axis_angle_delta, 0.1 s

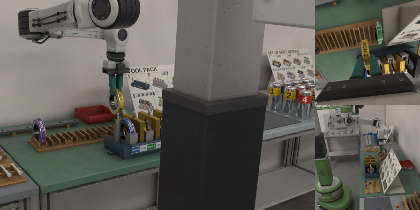R 699 -226 198, 0 0 -100, -3 -100 0, 18. Base. Camera -713 606 584, 78 -57 -26, -58 -81 5

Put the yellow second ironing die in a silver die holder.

position: -4.4 -3.3 2.6; rotation: -0.12 0.14 0.98 0.3; gripper: 0.0
base: 0.0 0.0 0.0
